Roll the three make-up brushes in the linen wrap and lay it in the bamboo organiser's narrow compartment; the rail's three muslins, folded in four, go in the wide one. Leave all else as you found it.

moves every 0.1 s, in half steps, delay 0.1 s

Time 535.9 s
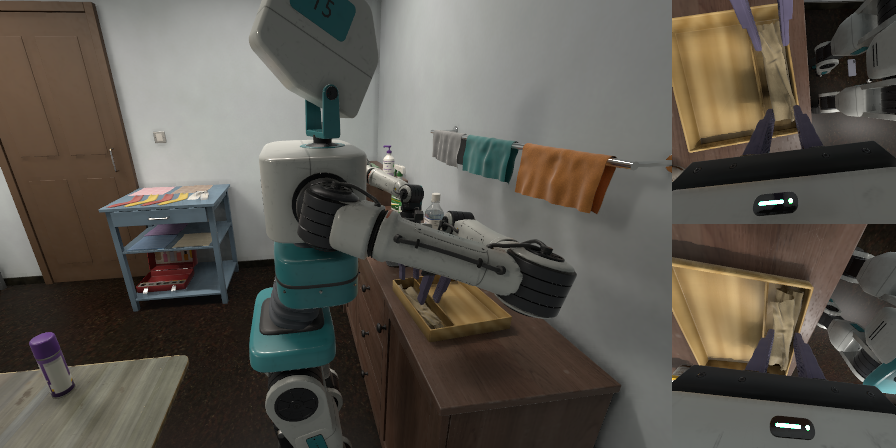C520 R566630435486595527403493477040e570560342 L559630467494595471402489483040e523557548

R513496493497498506500 L510494497499502506500
R506498497
hold
hold
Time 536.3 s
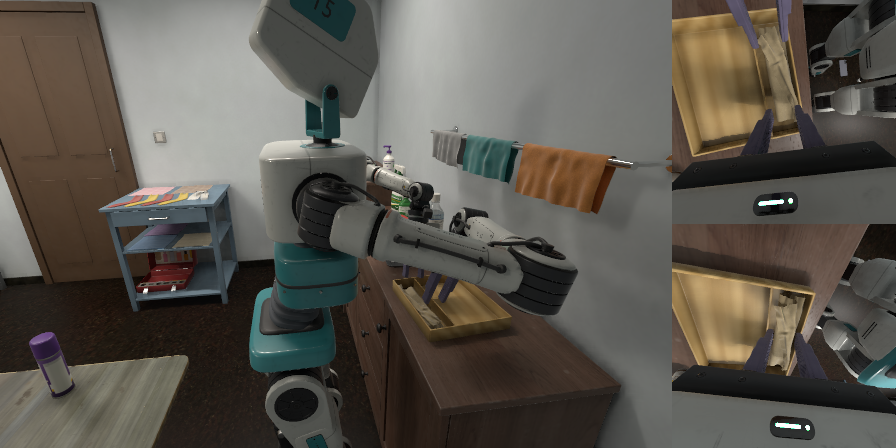C520 R568630434482595525404489476040e571559343 L561629466490595471402485484040e524557547

R494504499498502496504 L500502502
R490508501497502492510 L498502504
R486512502497502488500 L495502506498498498500
R484514502498504486517e503494506 L495502506496498496500
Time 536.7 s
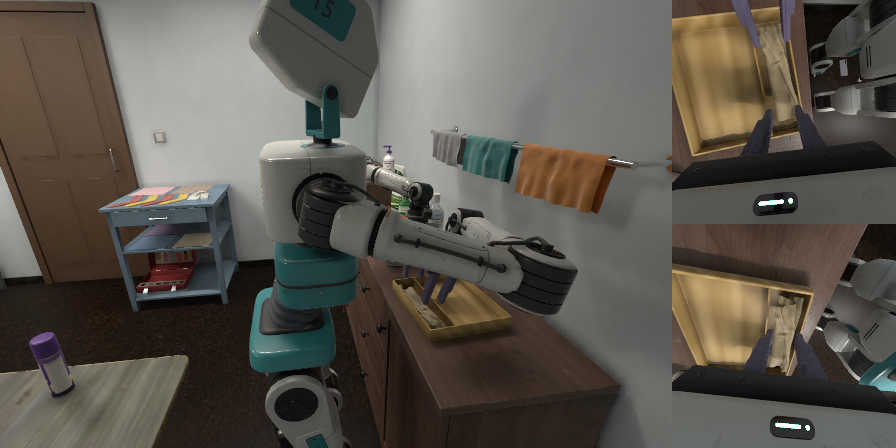C520 R566631434487596524403493477045e571559343 L560630467491595471402485484040e523557548

R484516502498504484500 L495502506496500496500
R488516503498504484506 L495504506498500496500
R488516501498504486500 L495504506498498496500
R492516501498504486507 L495502506498498496500
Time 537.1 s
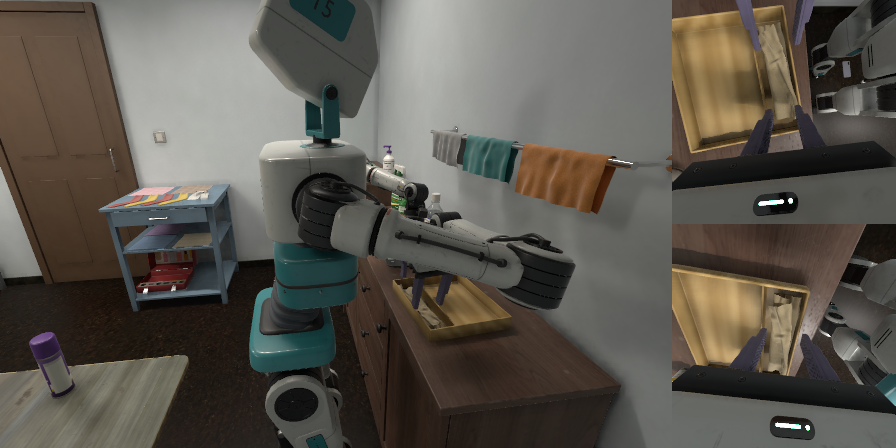C520 R563634434500597522402504480063e571559345 L559630468494595469402489484040e519557550

R494518501498502486500 L495502506498500496500
R496520500496502485500 L495502506498500498500
R500528500495502489500 L498502504498498498500
R502536502 L498502502
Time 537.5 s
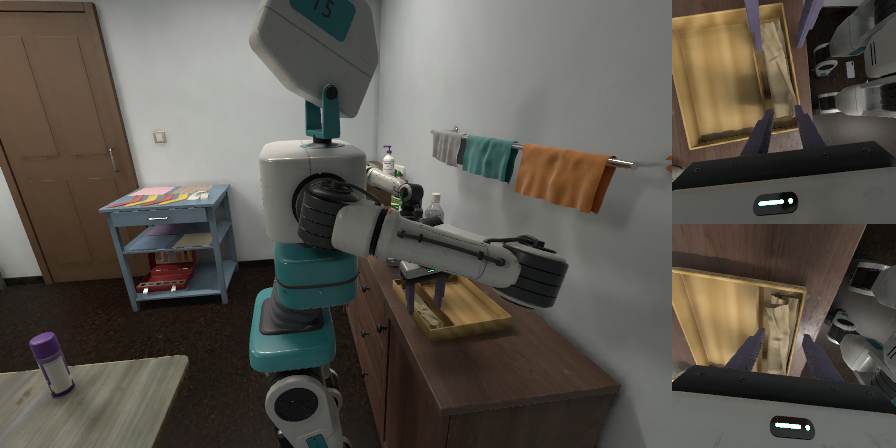C520 R562639435511597520403514482070e572562350 L558631469497594467402491483040e517557552

R504532500498500500500 L498502502
R502520498
R501508492
R502502486500500500497
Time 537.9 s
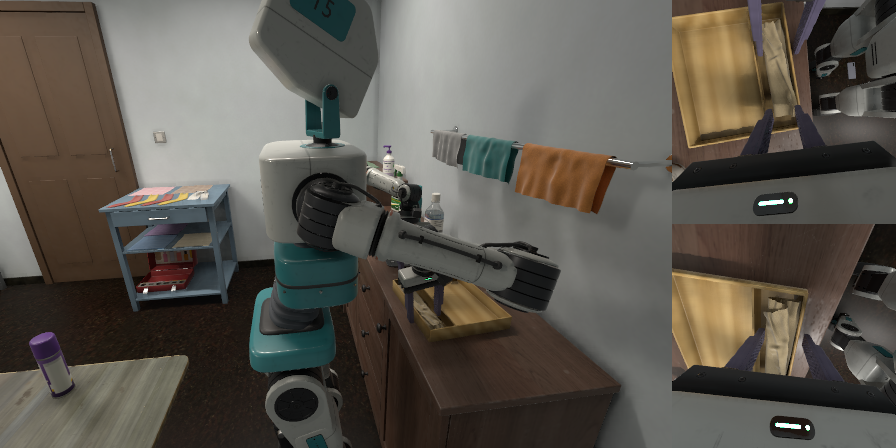C520 R562645434511598518403515482070e571564350 L558631469498594467402491482040e516557552

R502496486500500502500
R501494488500500504500
R499492494500500504500
R496490498500500504500
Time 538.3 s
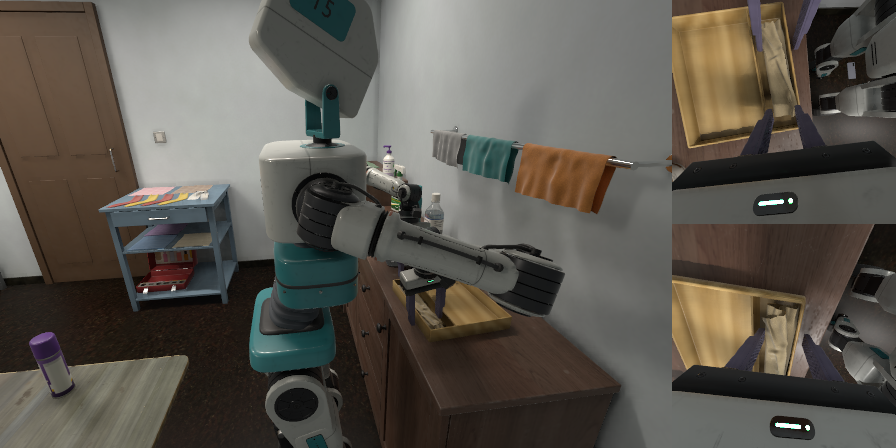C520 R563644432510598518403513482067e571563347 L558631469497594467402491482040e516557552

R496490498499498506493
R498490498500498504490
R498490500500500504500
R496492500500500504500
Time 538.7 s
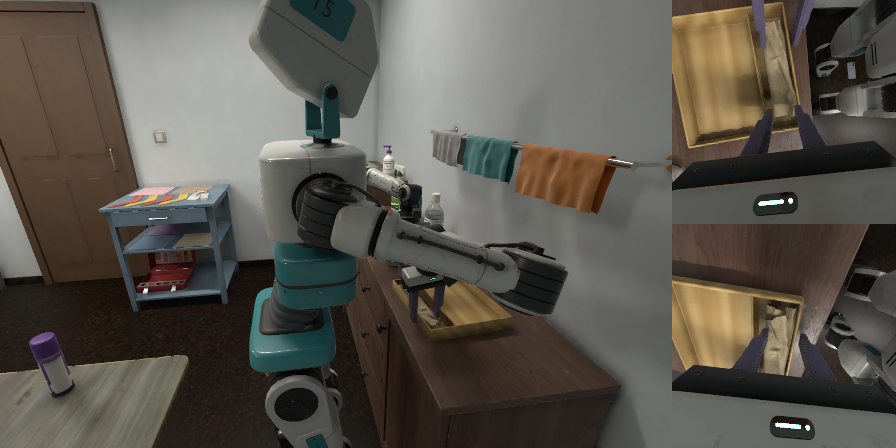C520 R562641431506598518402510481057e571562346 L558631469497594467402491482040e516557552

R498496500
hold
hold
R503500494498500502503
R506500487496500502509
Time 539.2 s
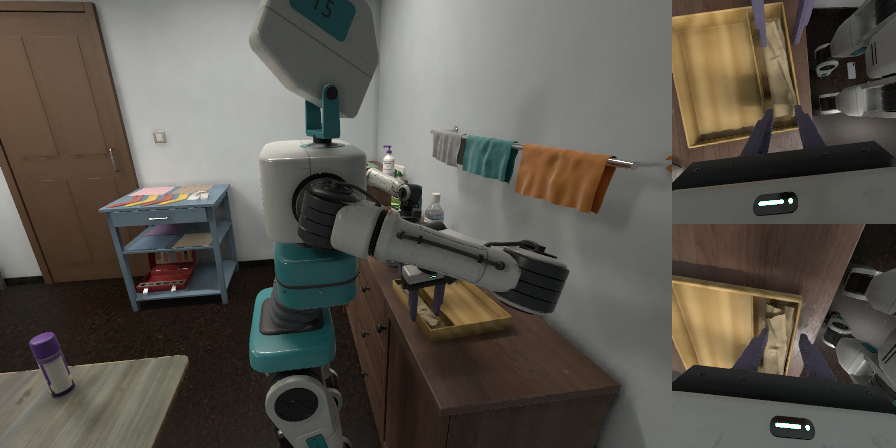C520 R561641431505598518402508481057e571561346 L558631469497594467402491482040e516557552

R510502483496500500500
R510506481496500498503
R510512485494500499500
R507516491494500499500
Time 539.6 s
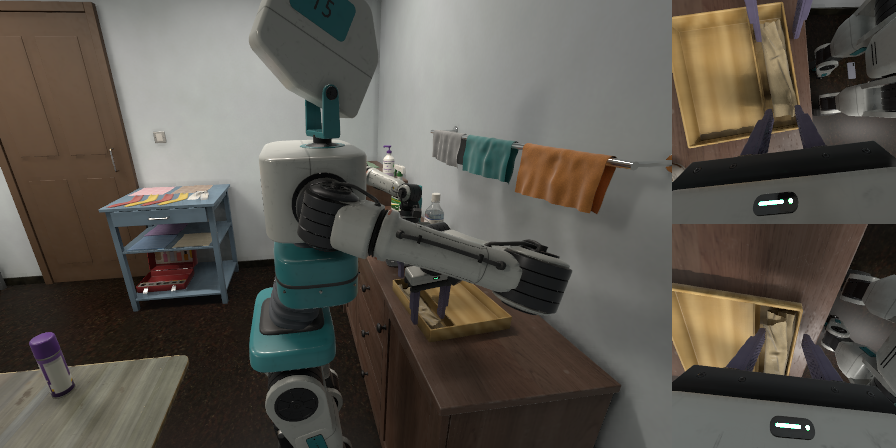C520 R563641427505599515402508481068e571561345 L558631469497594467402491482040e516557552

R503516494
R500512498e502496502
R498508500500500502500e502498502
R496508500500500504500 Le500494502
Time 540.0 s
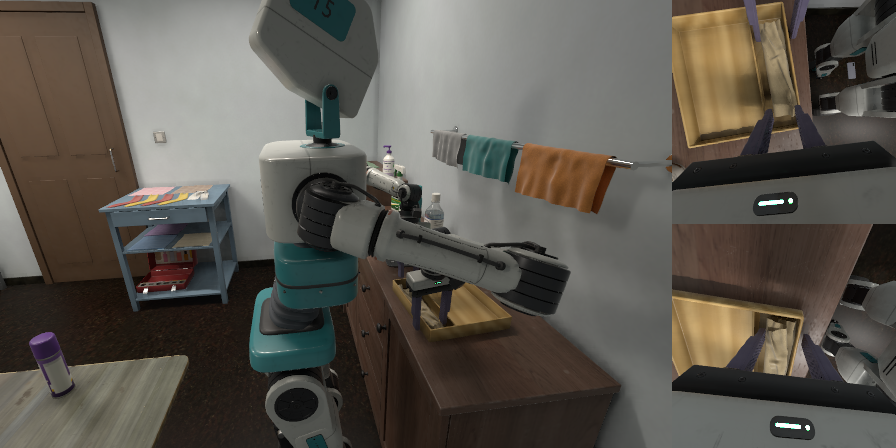C520 R564644426505599513402508480068e571561345 L558631469498594467402491482040e516558552

R496508500
R496506498
R496502500
R496500500
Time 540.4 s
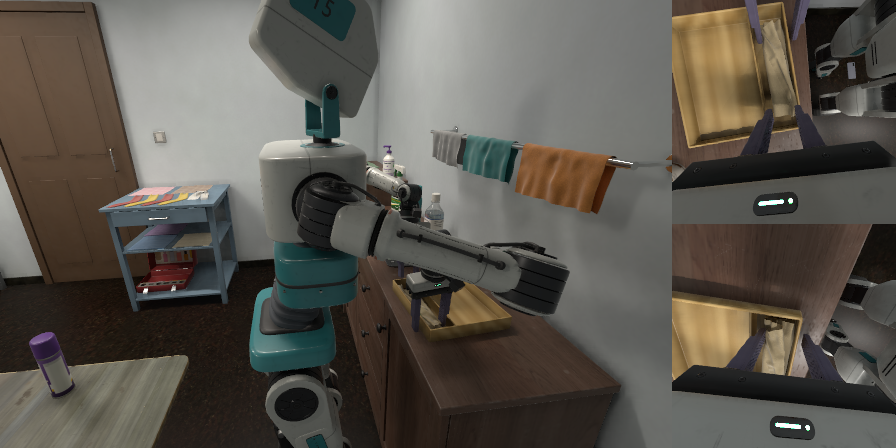C520 R563646426504599512402506480068e571562345 L558631469497594467402491482040e516557552

R496496500
R498494500
R498492500500500502500
R496490500500498504500
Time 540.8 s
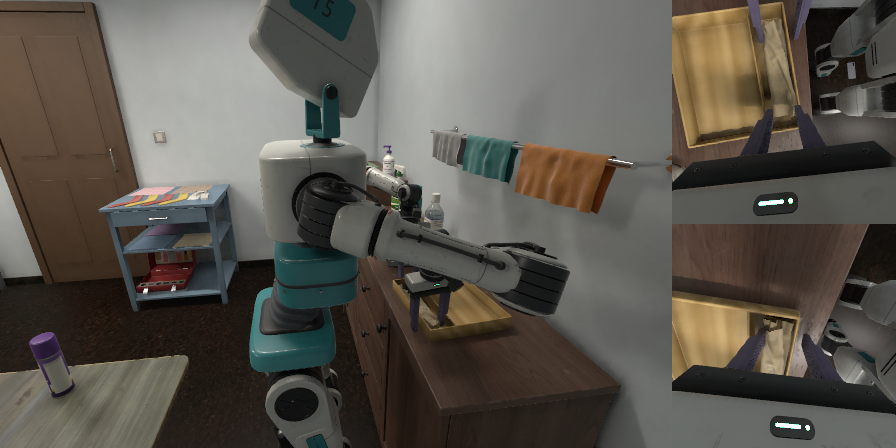C520 R563645426503599512402506480068e571561345 L558631469497594467402491482040e516557552

R496488500500498504500
R494488497499500506500
R494488497
R492488499500500504500
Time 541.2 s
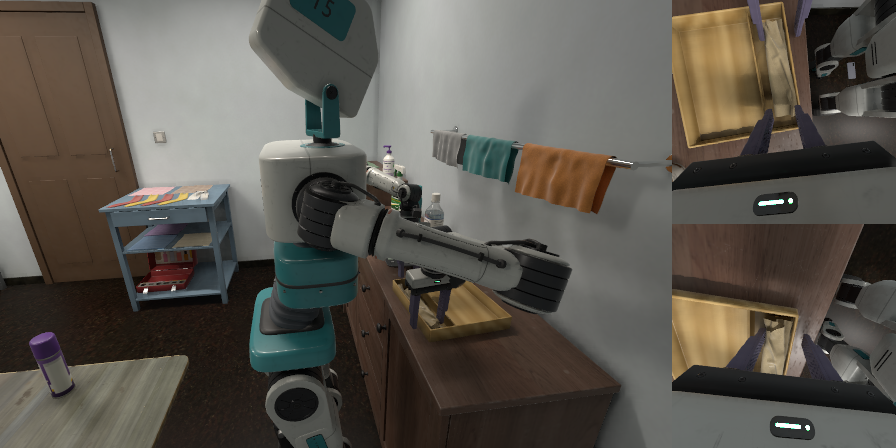C520 R562642426500599512402502480068e571560344 L558631469497594467402491482040e516557552

R490490499499500506500
R492490497
R494494497
R498498500500498502500
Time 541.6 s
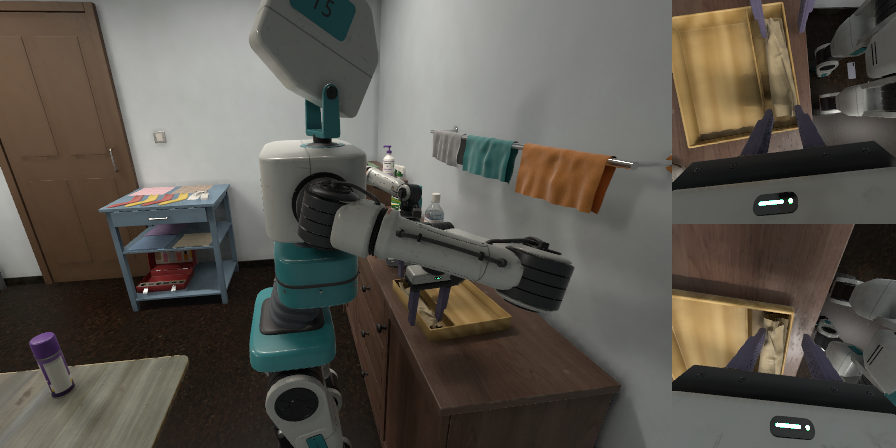C520 R560640425497599512402500480068e571559344 L558631469497594467402491482040e516557552

hold
R500502500
hold
hold
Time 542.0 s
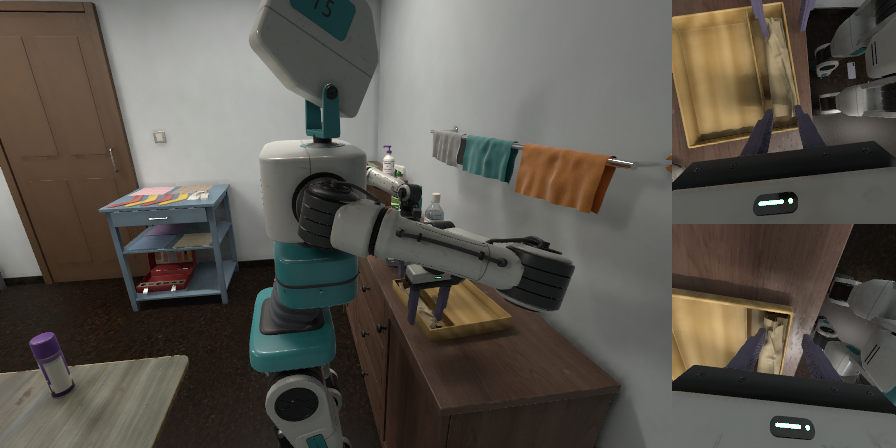C520 R560640425497599512402499479068e571559344 L558631469497594467402491482040e516557552

hold
hold
hold
R501498506499500508497
R504496515500498516500
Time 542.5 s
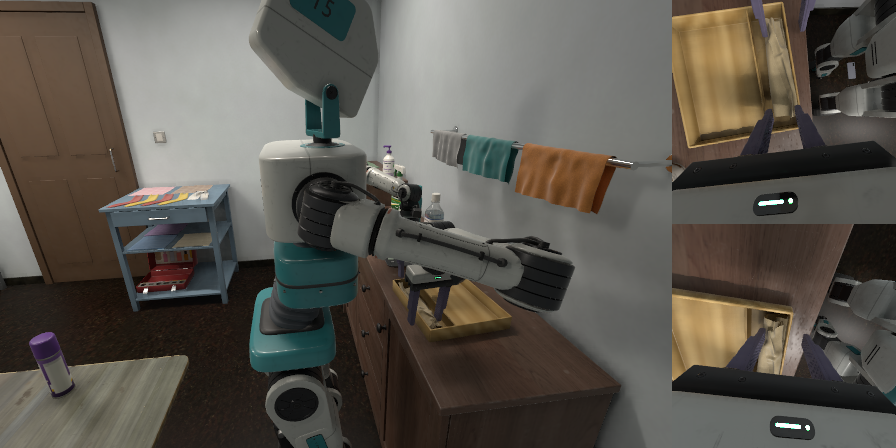C520 R560640425496599512402498479068e571559345 L558631469497594467402491482040e516557552

R506496521502498522495
R506494523501496526500
R503494527499496528500
R499496528499496526495
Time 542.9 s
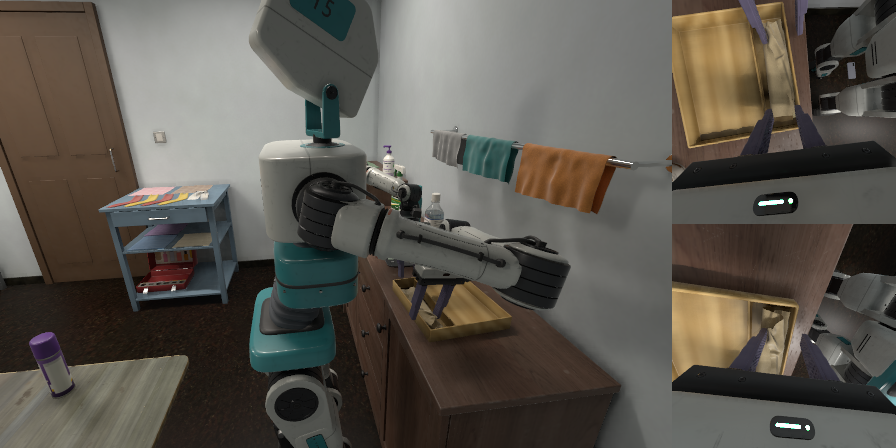C520 R561639430477597511405481477063e572561350 L558631469498594467402491482040e516557552

R497496524498498520500
R498498516499498512496
R497498508499498508500
R494500501500500504496
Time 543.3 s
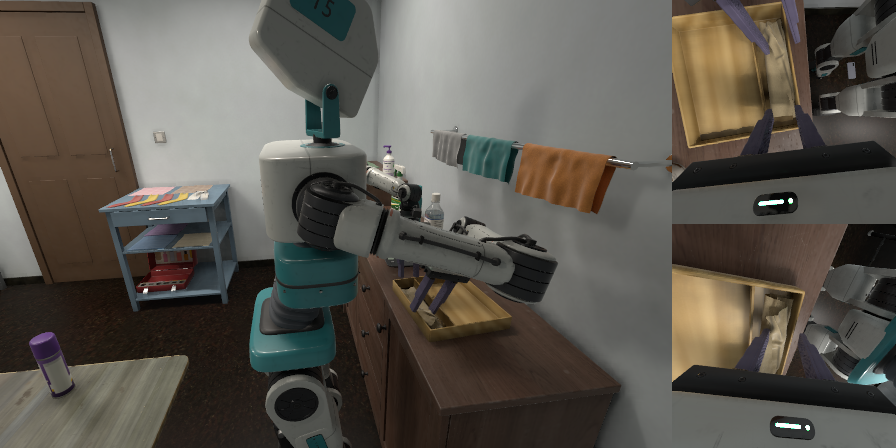C520 R560638435464593510409467475054e572563355 L558631469498594467402491482040e516557552

R490500499
R490500497500500500496
R490500497
R490498499500500500496
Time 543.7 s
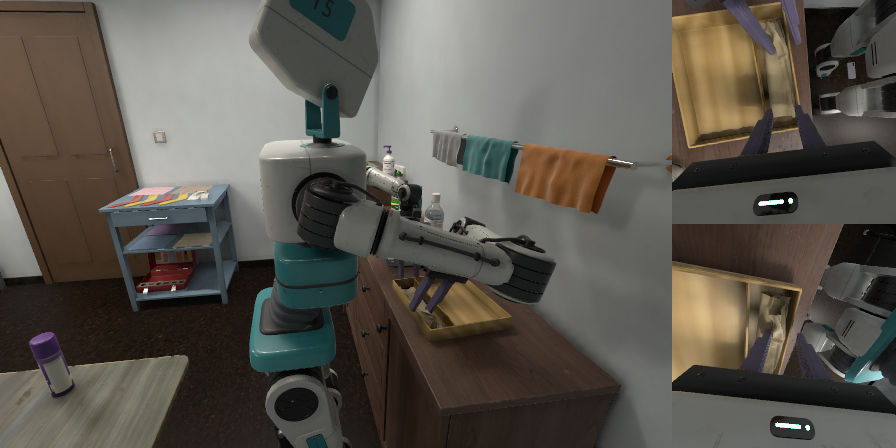C520 R558638434463592509409466475046e572563355 L558631469497594467402491482040e516557552

R492498499500502496500
R492500497501502492495
R492502497502502486500
R492504499502502480495
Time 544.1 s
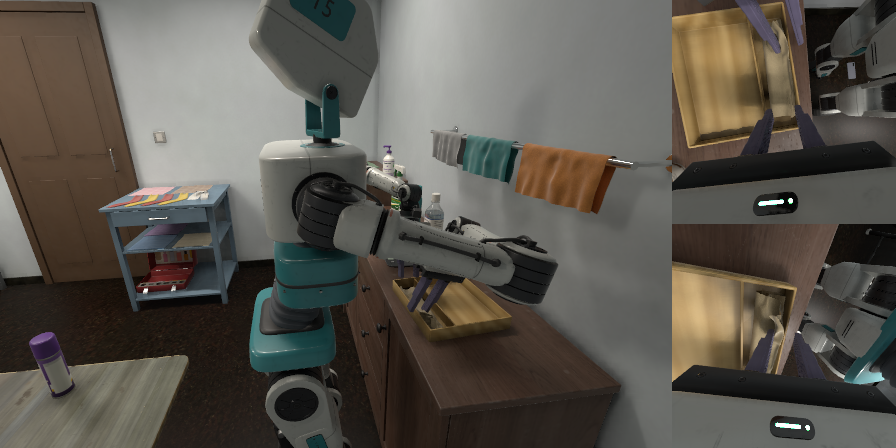C520 R556638434467594510408470476037e572562353 L558631469497594467402491482040e516557552

R492506499503504476500
R492506497503504474496
R496506498504504478500
R498506500504502484500
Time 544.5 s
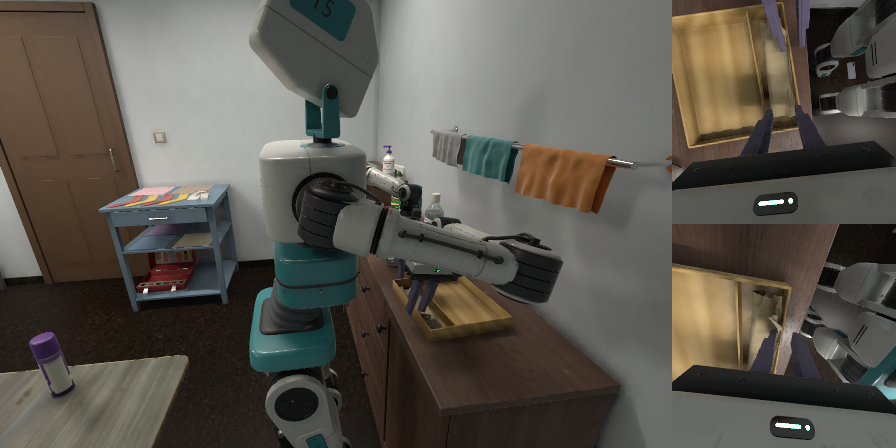C520 R555639433485598513403488478028e572561351 L558631469497594467402491482040e516557552

R498502500501500490500
R498500502
hold
hold
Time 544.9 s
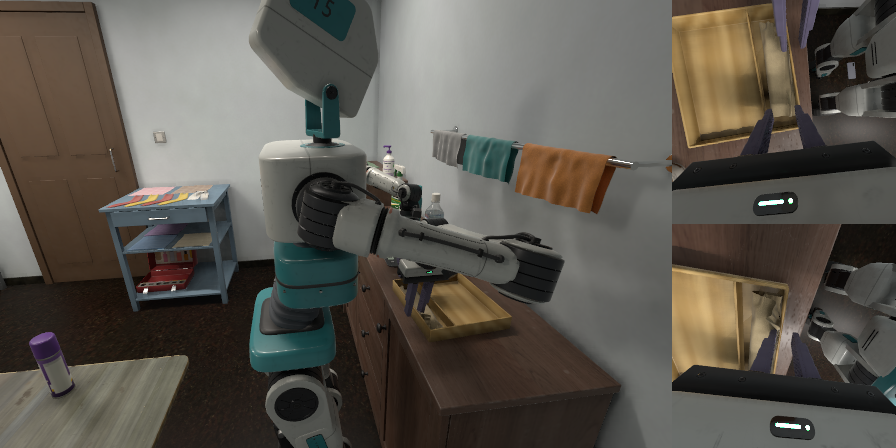C520 R555640434491599514403495478028e572561351 L558631469497594467402491482040e516557552

hold
R502500500502500500500 L494500497500500498500
R504500502504502498500 L487502494
R506500505506502497500 L483506494500498496500
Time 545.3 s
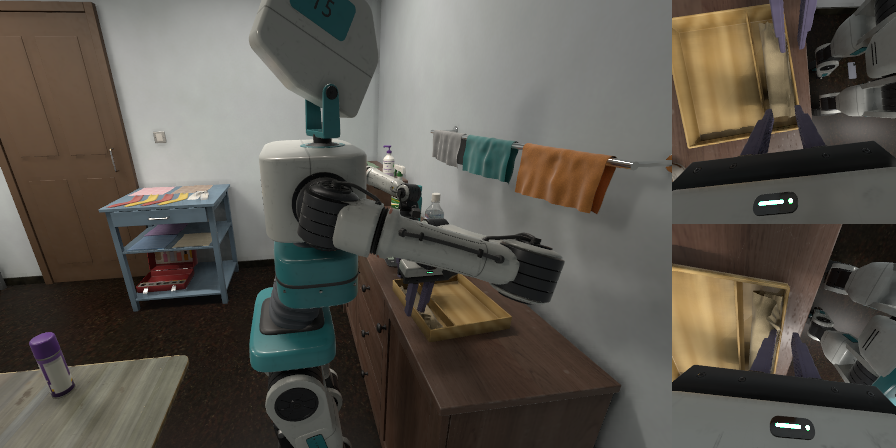C520 R555640434492598516402495479028e572561350 L557631469498594467402492482040e516557552

R506500505506500497503 L481510492503498494500
R503500506506500497500 L481514492503498494500
R505500507507502495500 L483514490503498494500
R504502504507502495500 L489518491
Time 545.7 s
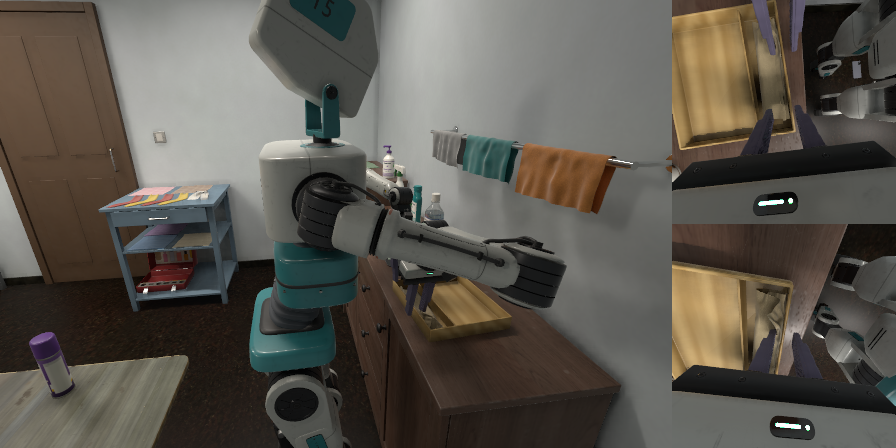C520 R556640435495598521402499479031e572561348 L553634467503595469402497481040e514558553

R501502506506500497500 L493522491500500498500
R501504508506500499500 L497524492
R501504508508500501500 L499524494
R499508506508500501500 L500526498
